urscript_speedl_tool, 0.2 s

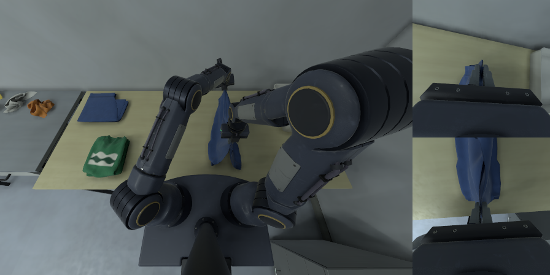R 117 591 293, 0 100 0, 100 0 0, 4. L 114 597 675, 20 82 54, 97 -24 0, 7. Base. Head 0 62. Camera 814, 0 88 47, 100 0 0

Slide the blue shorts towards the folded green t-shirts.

speedl(in_tool([0.000, 0.074, -0.108, 0.00, 0.00, 0.00]), a=5) # right
rq_move(255) # right
speedl(in_tool([0.040, 0.095, -0.069, -0.12, 0.01, -0.08]), a=5) # left
rq_move(244) # left
set_base([0.000, 0.000, 0.00])
set_head([0.00, 0.00])
